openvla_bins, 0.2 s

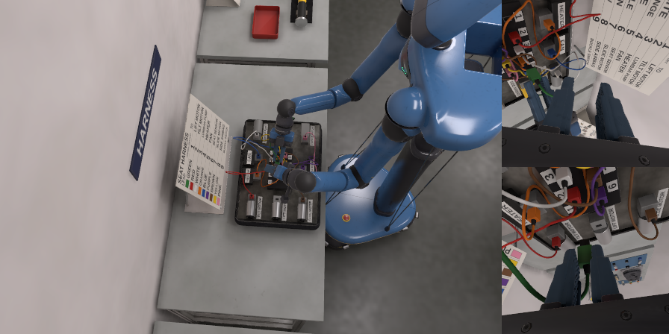R 114 -37 1915, -12 87 48, 97 21 -15, 17. L 80 11 1778, -49 -19 85, -78 -34 -52, 28. Base. Camera 1986, -4 -40 -91

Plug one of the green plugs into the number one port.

120 161 138 144 116 105 23 128 128 128 128 128 128 75 128 128 128
